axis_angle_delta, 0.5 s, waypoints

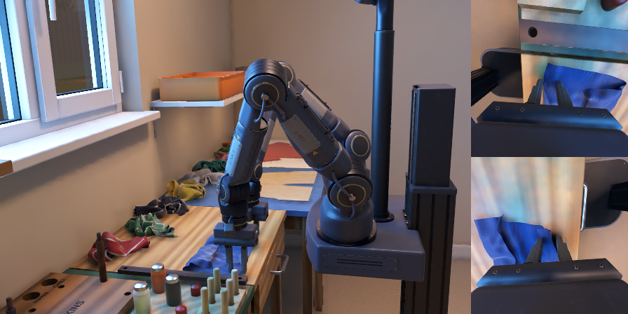R 350 58 777, 0 -1 -100, -100 0 0, 27. L 344 240 775, -1 0 -100, 100 0 -1, 27. Base. Camera 41 1355 1353, 25 -94 -23, -97 -25 -4

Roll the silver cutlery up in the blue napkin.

right position: 0.0 0.0 -0.5
left position: 0.0 0.0 -0.4
base: 0.0 0.0 0.0
